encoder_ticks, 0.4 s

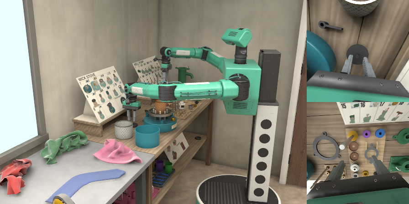R joints 108 62 -97 102 -80 96 48, 566 -373 998, 0 0 -100, -14 -99 0, 79. L joints 89 19 -99 66 92 -82 -55, 724 106 832, 1 1 -100, 98 -21 0, 30. Torso joints 543. Base. Camera 256 2037 1570, 16 -94 -30, -99 -17 0
3274,2752,940,3207,1136,3144,2594,79,3065,2262,926,2801,3098,1119,1422,30,543,0,0,2048

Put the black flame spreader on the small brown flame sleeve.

3274,2752,940,3207,1136,3144,2594,79,3039,2260,925,2798,3083,1142,1424,30,543,0,0,2048
